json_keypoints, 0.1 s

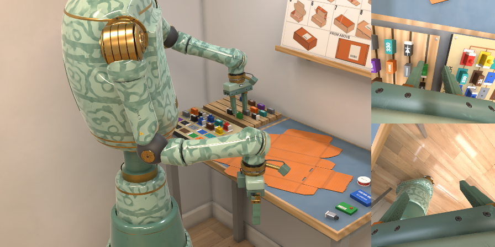R 361 -308 58, 0 0 -100, 0 -100 0, 110. L 372 392 52, 5 -7 -100, -84 -54 0, 41. Base. Camera 248 -1554 927, -5 90 -43, 100 2 -7
{"right": {"points": [361.4, -307.9, 178.0, 361.3, -242.9, 58.1, 361.3, -372.9, 58.0]}, "left": {"points": [365.6, 401.3, 171.1, 346.6, 375.8, 51.5, 397.6, 408.8, 51.8]}, "base": [0.0, 0.0, 0.000]}

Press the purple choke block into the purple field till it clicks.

{"right": {"points": [361.4, -308.0, 177.9, 361.4, -242.9, 57.9, 361.4, -372.9, 57.9]}, "left": {"points": [390.5, 428.6, 172.5, 384.7, 397.2, 52.8, 415.8, 449.5, 53.1]}}
